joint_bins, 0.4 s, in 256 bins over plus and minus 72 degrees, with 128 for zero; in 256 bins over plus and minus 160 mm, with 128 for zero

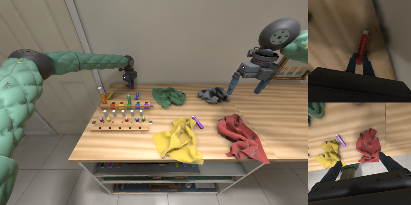R joints 103 78 -83 130 -75 103 -126, 537 -400 259, 0 0 -100, 0 -100 0, 110. L joints 98 26 -113 70 104 -74 -90, 971 161 27, 0 0 -100, 76 -65 0, 19. Torso joints 563. Base. Camera 148 -6 532, 77 -2 -64, -3 -100 0

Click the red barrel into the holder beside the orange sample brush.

128 128 128 128 128 128 128 255 133 136 125 148 126 130 139 0 128 128 128 128
